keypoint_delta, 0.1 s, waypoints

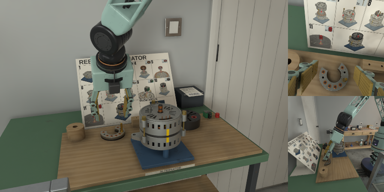R -126 363 781, -12 88 46, 97 0 26, 91. Camera 470, -1 36 93, 100 2 0

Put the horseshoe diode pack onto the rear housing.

R499522499476500495524500508
